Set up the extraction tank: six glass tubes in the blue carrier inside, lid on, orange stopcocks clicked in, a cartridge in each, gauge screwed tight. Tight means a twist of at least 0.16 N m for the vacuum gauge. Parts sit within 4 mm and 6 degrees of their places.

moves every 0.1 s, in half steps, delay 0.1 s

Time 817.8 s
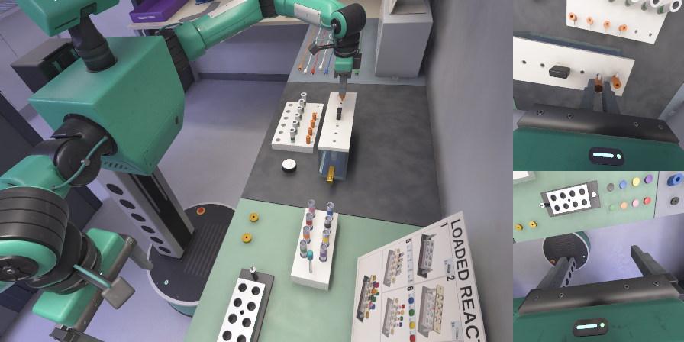C547 R433609287500600500472500404110e349589268 L547640453501600500529500596014e496589532

L497506502501500502500e501494497
L495512503e502498496
L497514502
L497516502
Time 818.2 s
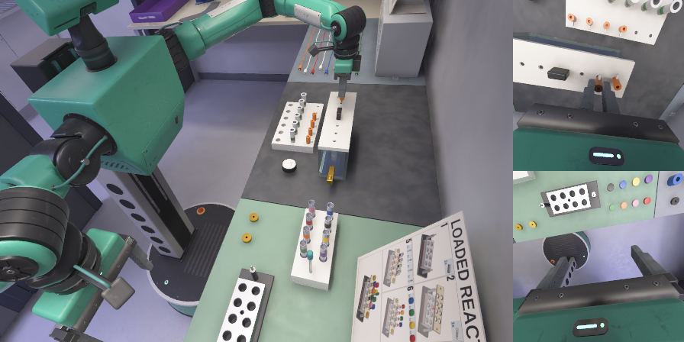C547 R433609287500600500472501404110e349589268 L547642453500600500529500596014e496588532

L497516502
L499514503
L498512501
L498510501
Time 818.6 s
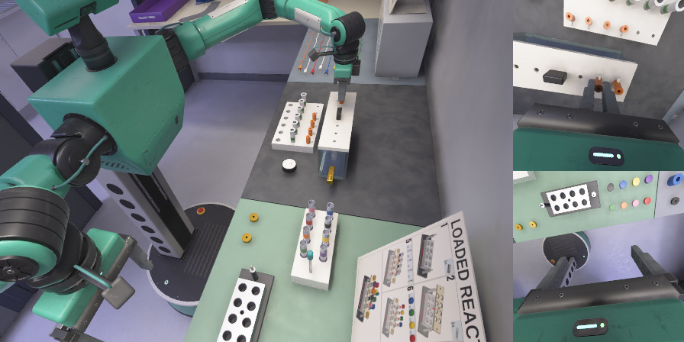C547 R433609287500600500472501404110e349589268 L547645453500600500529500596014e496590532

L497508502
hold
L497508502499502503500
hold
